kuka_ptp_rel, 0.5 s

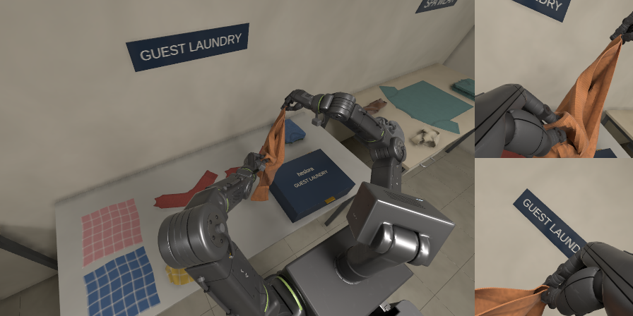R joints 103 55 -62 108 68 -67 38, 564 -187 620, 52 17 -84, 79 27 55, 0, tips 14 38 104, 19 45 106, 4 36 104, -11 38 102, -24 40 91. L joints 153 20 -146 126 145 21 66, 461 -52 492, -6 -88 -46, -100 6 0, 0, tips 15 -40 103, 20 -49 107, 2 -41 105, -10 -38 103, -23 -40 91. Torso joints 832. Base. Camera 86 314 1116, 54 -34 -77, -49 -87 5

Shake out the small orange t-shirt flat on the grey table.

R: PTP_REL {A1 10.98, A2 -2.81, A3 -9.35, A4 4.07, A5 -7.58, A6 -11.65, A7 16.86}
L: PTP_REL {A1 -6.84, A2 0.24, A3 0.33, A4 -1.73, A5 11.72, A6 5.78, A7 -11.68}
